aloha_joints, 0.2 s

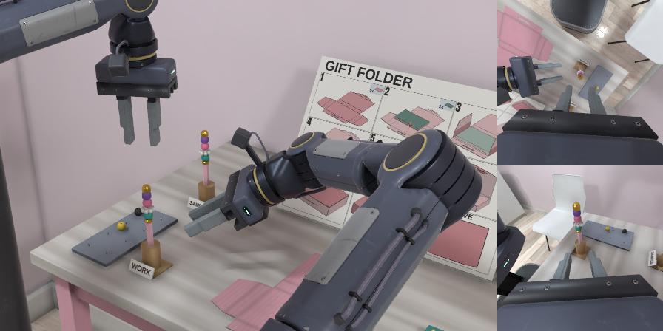R joints 12 53 38 82 11 57 -95, 495 58 93, -22 82 -53, 96 27 1, 34. L joints 8 30 50 72 -38 99 -132, 475 133 243, 0 -1 -100, -17 99 -1, 30. Torso joints 397. Base. Camera -455 -413 717, 83 33 -44, 36 -93 -1
[0.137, 0.530, 0.870, 1.263, -0.669, 1.734, -2.306, 0.27, 0.203, 0.929, 0.663, 1.424, 0.189, 0.992, -1.654, 0.31, 0.397, 0.000, 0.000, 0.000]

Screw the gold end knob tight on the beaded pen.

[0.100, 0.531, 0.867, 1.190, -0.671, 1.801, -2.316, 0.27, 0.229, 0.898, 0.669, 1.398, 0.191, 1.058, -1.650, 0.31, 0.397, 0.000, 0.000, 0.000]
